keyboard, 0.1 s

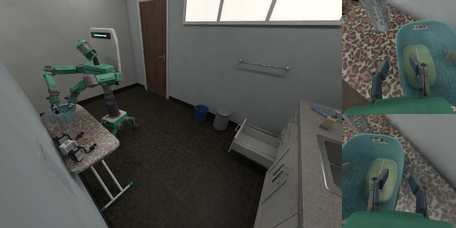R -1196 740 1086, 19 75 -63, -98 19 -6, 49. L -1044 739 1094, -11 75 -65, -98 -19 -6, 49. Base. Camera 1560, 1 57 82, 100 -2 0

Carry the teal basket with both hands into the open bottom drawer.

R> d1 f3 x40 L> f2 x40
